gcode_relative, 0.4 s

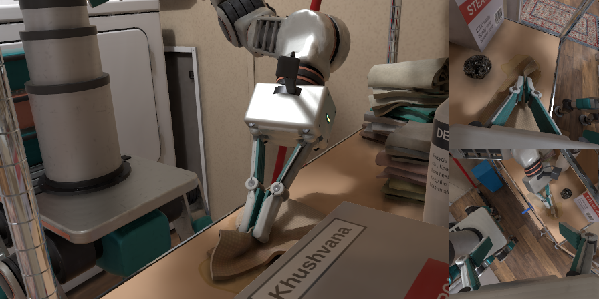R 396 -129 911, 16 29 -94, 92 -39 3, 144. L 562 -94 652, 10 -69 -72, -99 -15 0, 4. Camera 821 -441 903, -62 71 -34, 77 64 -6

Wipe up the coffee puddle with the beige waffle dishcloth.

T1 G91 G1 X0.0 Y0.1 Z0.0 A0.0 B0.0 C0.0 S143.9
T2 G91 G1 X5.1 Y40.5 Z0.0 A-0.2 B-0.1 C3.8 S0.0
